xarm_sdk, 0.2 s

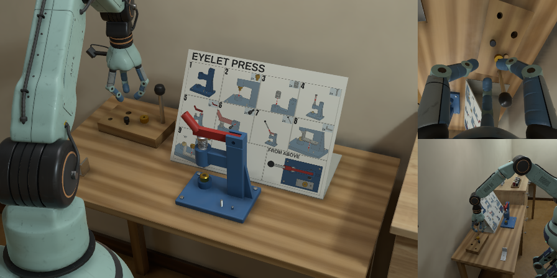R 549 104 926, 0 2 -100, 89 -46 -1, 34, tips 0 -25 146, 22 13 146, -22 12 147. Base. Camera -676 -530 1748, 77 26 -59, 29 -96 -4
arm.set_servo_cartesian([548.6, 103.7, 926.5, -179.5, -0.8, 62.7])
arm.set_gripper_position(204)
arm.move_thumb(0.0, -25.1, 146.4)
arm.move_index(22.0, 12.5, 146.1)
arm.move_middle(-21.5, 12.4, 146.7)
base.move(0.0, 0.0, 0.0)

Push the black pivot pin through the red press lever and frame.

arm.set_servo_cartesian([558.7, 124.5, 890.5, -180.0, -0.6, 61.7])
arm.set_gripper_position(205)
arm.move_thumb(0.0, -25.1, 146.2)
arm.move_index(22.8, 13.0, 146.2)
arm.move_middle(-21.7, 12.1, 147.1)
base.move(0.0, 0.1, 0.0)
